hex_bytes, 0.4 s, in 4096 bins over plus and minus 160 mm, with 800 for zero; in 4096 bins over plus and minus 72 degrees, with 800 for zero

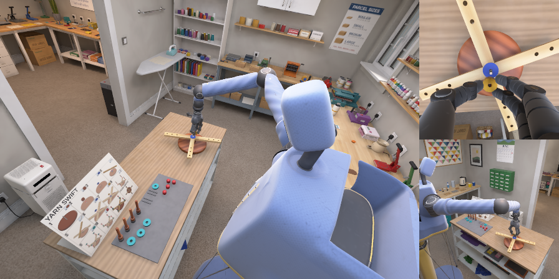R 12 945 1176, 0 100 0, 45 0 89, 19, tips 0 -22 176, 15 21 178, -15 17 178. Base. Camera 1093, 8 65 76, 99 -13 0

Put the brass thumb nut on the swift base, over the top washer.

83180C819800800800F95800800800800800800800800800800800800
